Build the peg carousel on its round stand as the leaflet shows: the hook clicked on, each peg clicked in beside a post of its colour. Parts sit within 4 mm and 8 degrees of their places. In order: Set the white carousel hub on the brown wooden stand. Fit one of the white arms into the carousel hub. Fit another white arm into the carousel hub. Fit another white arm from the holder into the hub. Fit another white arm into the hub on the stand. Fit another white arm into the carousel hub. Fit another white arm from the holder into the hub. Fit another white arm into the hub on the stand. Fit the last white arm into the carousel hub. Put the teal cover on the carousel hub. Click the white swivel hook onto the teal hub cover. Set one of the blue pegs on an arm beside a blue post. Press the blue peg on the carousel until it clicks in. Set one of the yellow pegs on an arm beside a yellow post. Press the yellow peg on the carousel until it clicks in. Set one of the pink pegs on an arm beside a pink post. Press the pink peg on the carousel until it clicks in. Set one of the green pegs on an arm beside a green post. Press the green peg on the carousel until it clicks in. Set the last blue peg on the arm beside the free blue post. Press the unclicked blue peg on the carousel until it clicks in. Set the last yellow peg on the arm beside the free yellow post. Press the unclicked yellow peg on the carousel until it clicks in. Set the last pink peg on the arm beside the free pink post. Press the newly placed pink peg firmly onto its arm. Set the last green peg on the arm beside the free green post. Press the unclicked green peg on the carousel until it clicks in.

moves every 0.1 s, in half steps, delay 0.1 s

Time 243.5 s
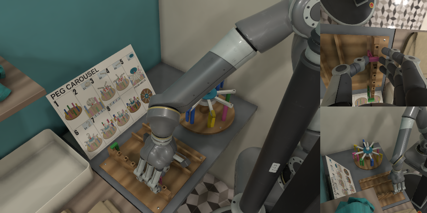C545 R492687357489599487437483424026t500476676i530530678m500525682r470530678e576557377

Re505518540
Re504520541
Re504522541
Re503524543
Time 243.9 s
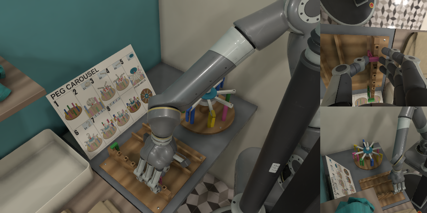C545 R492687357489599487437483424026t500476676i530530678m500525682r470530678e577561386

Re505524542
R500484500
R499462497
R501434498500506500500e534482485
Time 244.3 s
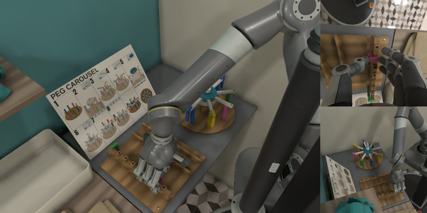C545 R492686357489599487437483424026t500476676i530530678m500525682r470530678e579565393

R502410501500514500500e546474473
R508398507501526498500
R515396511504536498500e560466449
R528414523504540498500e564486482
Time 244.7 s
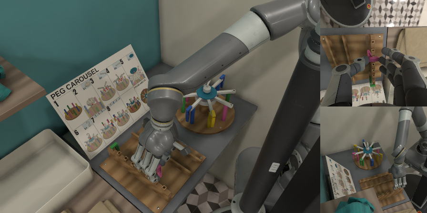C545 R493668358488599489429484432026t500476676i530530678m500525682r470530678e589559386

R541438538501540498500e567506516
R551454551501540498500e573520538
R566472562503540499500e582536555
R577488570502540501500e593538543
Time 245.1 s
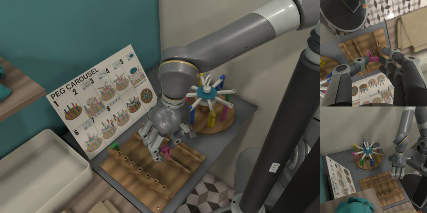C545 R501652365486599495412485456026t500476676i530530678m500525682r470530678e605559388

R580496577502538501500e598528515
R581500575502538501500
R581502575502538501500
R582502578502538501500
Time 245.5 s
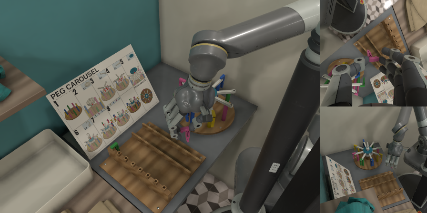C545 R518650381483599501403483483026t500476676i530530678m500525682r470530678e627566393

R583502576502536501500
R581502575502536504500
R581502575502538504500
R583502576501538503500
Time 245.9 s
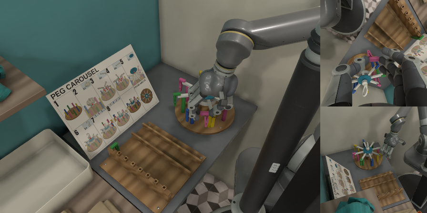C545 R536651398481598507403480510026t500476676i530530678m500525682r470530678e647572387

R582502578500538504500
R580500577501538505500
R583500576501536505500
R578506573501536505500
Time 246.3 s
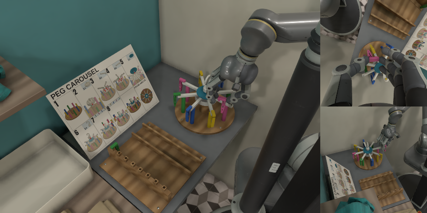C545 R554651415479597512410476537026t500476676i530530678m500525682r470530678e662578377

R568518565500536507500
R552530549500532507500
R529546526501520503500e515514495
R509556508500508500500
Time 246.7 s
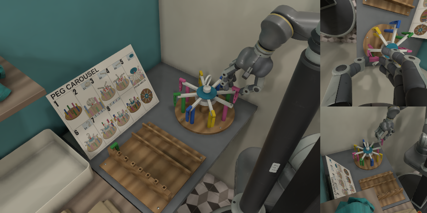C545 R568654429477596518424471559026t500476676i530530678m500525682r470530678e670583368

R500558500
R498554499
R498548499
R500538500
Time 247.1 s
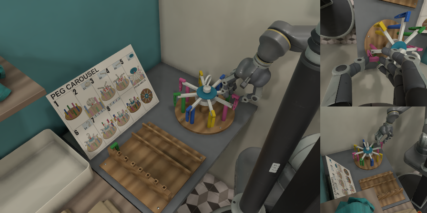C545 R569666430478596518427471562026t500476676i530530678m500525682r470530678e671585371

R501518498
R501504498
R500500500
hold
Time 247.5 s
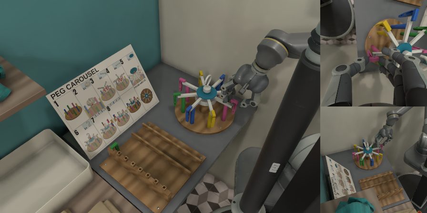C545 R569671430478596518427471562026t500476676i530530678m500525682r470530678e670585372

hold
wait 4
R497504501497502494500
R496508500493504489500
R496510500493504492500
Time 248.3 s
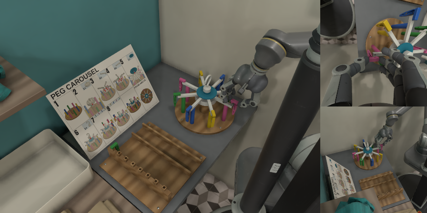C545 R569672430481597517426475563026t500476676i530530678m500525682r470530678e669584373

R499508502
R502506501
R499508502
R500508500
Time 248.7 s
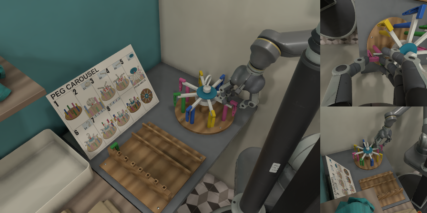C545 R569674430484597515427478564026t500476676i530530678m500525682r470530678e665581376

R500506500
R500506500500498500500
R502508501
R502506501500498500500
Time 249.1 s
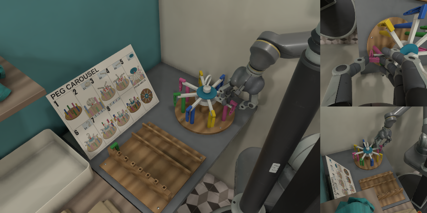C545 R569675430484597515426478564026t500476676i530530678m500525682r470530678e665582377

hold
hold
hold
hold
hold
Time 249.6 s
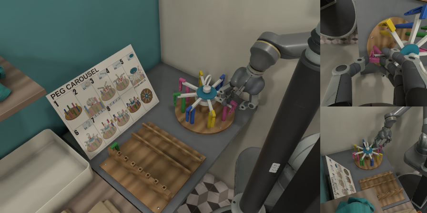C545 R569676430483597515426478563026t500476676i530530678m500526682r470530678e666582377

hold
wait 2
R499494502
R500488500
R500490500
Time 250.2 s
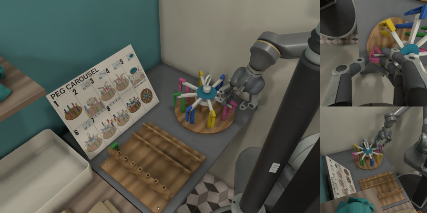C545 R569675430483597515426478563026t500476676i530530678m500526682r470530678e666582377

hold
hold
hold
hold
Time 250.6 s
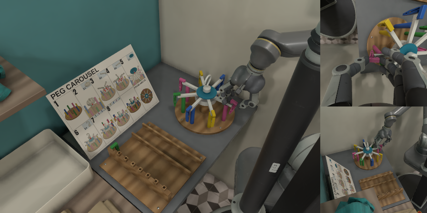C545 R569674430484597515426478563026t500476676i530530678m500526682r470530678e666582376

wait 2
R499498502495500493500
R498496503489500487500
R495494504487498483500
R497494505485498482500e454480536
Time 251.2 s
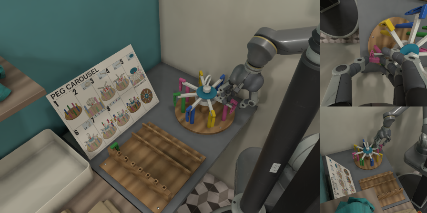C545 R569674430488599511425484564026t500476676i530530678m500526682r470530678e662579379

R498496503487500483500
R498496503487500486500
R499496502493500492500
hold
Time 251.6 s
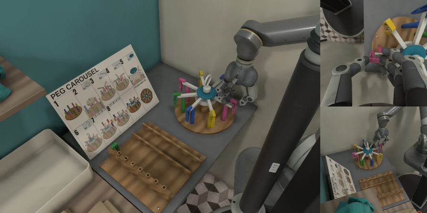C545 R569672431501600501423500564026t500476676i530530678m500526682r470530678e652575386

R500500500500500500500
R500500500
hold
hold
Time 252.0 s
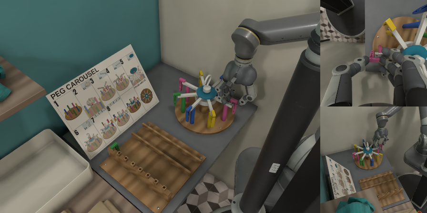C545 R569672431502600500423501564026t500476676i530530678m500526682r470530678e651575386

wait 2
R499502497
R499506495501502498500
R499508495
R499508497
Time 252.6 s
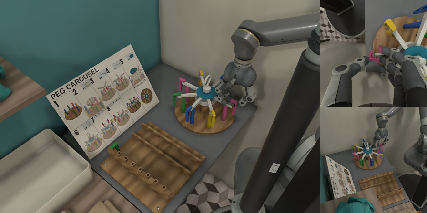C545 R568673430502600500424502565026t500476676i530530678m500526682r470530678e650574386

R500508500
R502508501
R500500500t500498500
Rt500497501
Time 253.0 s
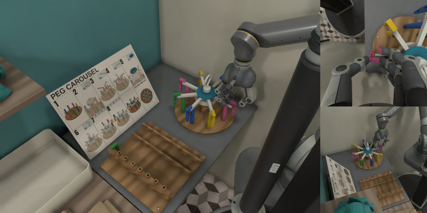C545 R568674430502600500424501565026t500476676i530530678m500526682r470530678e650575387

Rt500497501
hold
R502500501t500502500
Rt500506499
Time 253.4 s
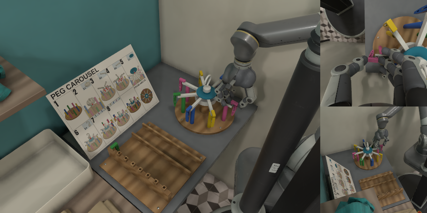C545 R568674430502600500424502565028t500472677i530530678m500523681r470530678e650574387

R502498501t500509498
R500494500t500511497
R500492500t500511496
R500494500t500510495
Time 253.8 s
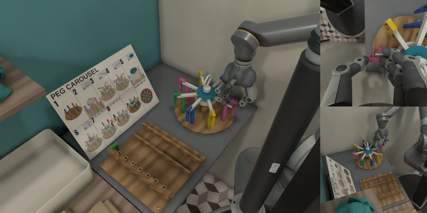C545 R569673431502600500424502565026t500476676i530530678m500526682r470530678e650574386

Rt500507496
Rt500503498
hold
hold
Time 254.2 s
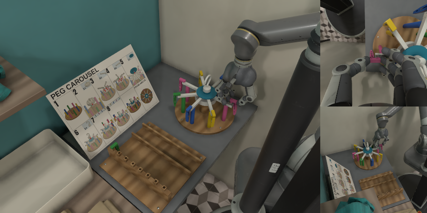C545 R569673431502600500424502565025t500479674i530530678m500528682r470530678e650574386

hold
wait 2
R501502498502502501500
R499506497506504506500
R499506497508504507500
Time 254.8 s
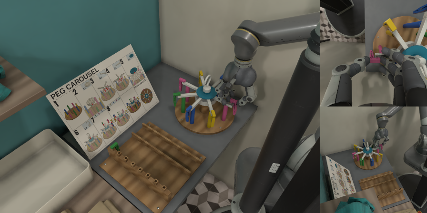C545 R569673431502600501424501565025t500478674i530530678m500527682r470530678e650574386

R501506498
R500508500
R501508503
R500500500t500495503
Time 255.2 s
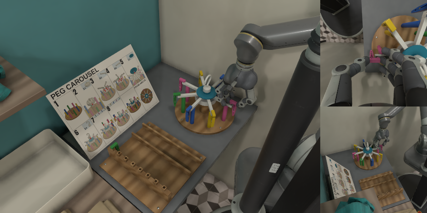C545 R568674430499600504425496566025t500478674i530530678m500526682r470530678e653575384

R500500500500500500500
Rt500496503
Rt500499502
Rt500502501
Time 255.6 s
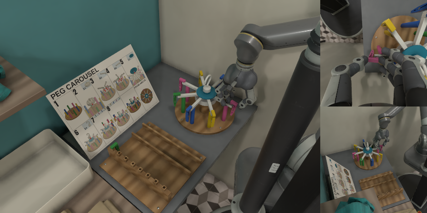C545 R568674430499600504425496566028t500472677i530530678m500523681r470530678e653575384

Rt500507499
Rt500510496
R500496500
R500492500t500507496
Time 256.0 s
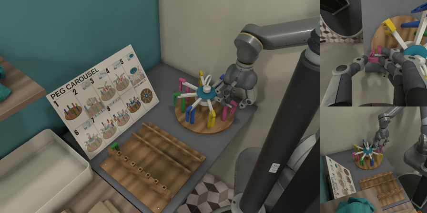C545 R568674430499600504425496566027t500474678i530530678m500523681r470530678e653575384

R500492500t500506496
hold
Rt500503498
Rt500501499
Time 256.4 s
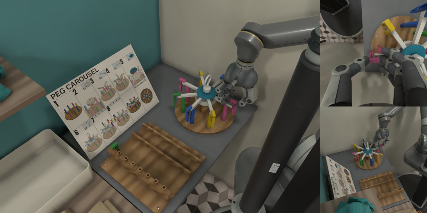C545 R568673430499600504425496566025t500477674i530530678m500526682r470530678e653575384

hold
hold
hold
hold
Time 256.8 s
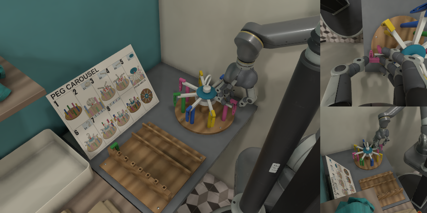C545 R568673430499600504425496566026t500476674i530530678m500525682r470530678e653575384

hold
R502502501499498502500
R502506501499496502500
R503508499
R501508498
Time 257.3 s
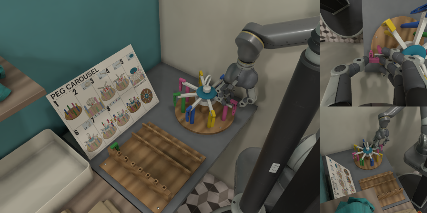C545 R569674430498600504424496565026t500476674i530530678m500525682r470530678e653575384

R500508500
R500500500t500500502
Rt500500503
Rt500503503
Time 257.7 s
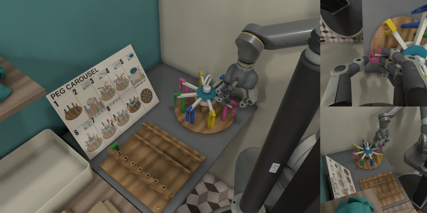C545 R568674430498600504424496565027t500474676i530530678m500524681r470530678e654575384

hold
Rt500506500
Rt500508497
R500498500t500506497
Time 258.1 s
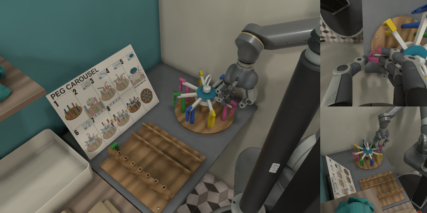C545 R568674430498600504424496565027t500474678i530530678m500524682r470530678e653575384

R500494500t500502497
R500492500t500499497
Rt500498497
hold
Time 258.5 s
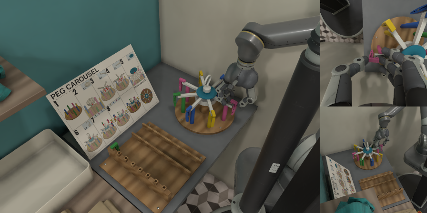C545 R568673430498600504424496565027t500474676i530530678m500524682r470530678e653575383

Rt500502498
hold
hold
hold
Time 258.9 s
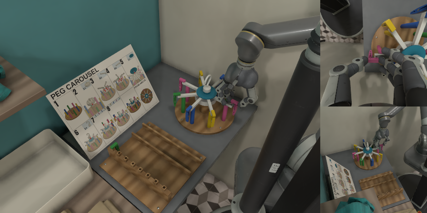C545 R568673430498600504424496565026t500473674i530530678m500523681r470530678e653575383

hold
hold
R498478499
R498454499
R501428498500498500500
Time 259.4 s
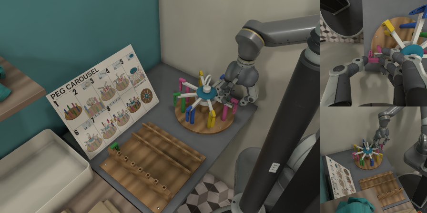C545 R568670430498600504424496565026t500473674i530530678m500523681r470530678e653575383

R495414497500494500500
R465430480498480499500e485488498
R433458461499466497500
R411482450499460497500
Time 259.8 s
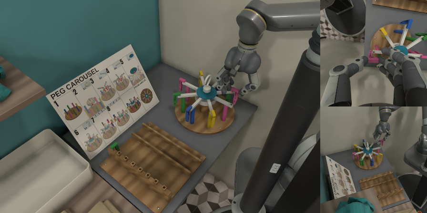C545 R563654427498600504418496556026t500473674i530530678m500523681r470530678e652571378

R405494445498462499500
R405500445498462499500
R405502445498462499500
R403500444499464502500
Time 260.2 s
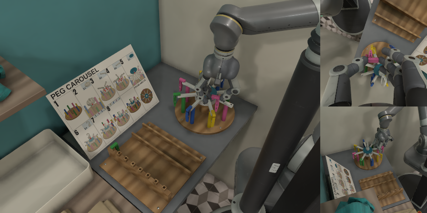C545 R543653415499600503405498530026t500473674i530530678m500523681r470530678e639568386

R403500444499464502500e428496539
R407500446499462502500
R404500446499462502500
R403500444499464502500
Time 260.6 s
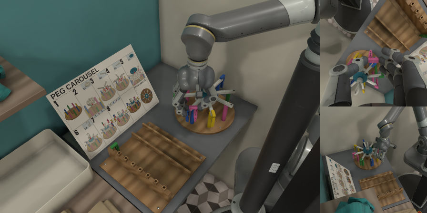C545 R521653403499600502400499502026t500473674i530530678m500523681r470530678e622566394

R405500445499464502500
R407500446499464502500e411508522
R408500447499464502500e412514520
R407500448499464502500e410518515
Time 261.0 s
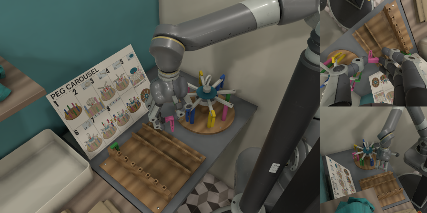C545 R501653391499600501403499474026t500473674i530530678m500523681r470530678e601566398

R406502447501464503500e406520510
R407510446501462503500e404526509
R410520448498458503500
R428548460498456503500
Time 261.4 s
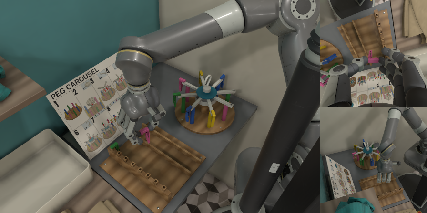C545 R480654379498600500415499447026t500473674i530530678m500523681r470530678e579570401

R454576476501458503500
R478582490501466503500
R494576499499478502500e483538529
R503566502499490502500e491532527
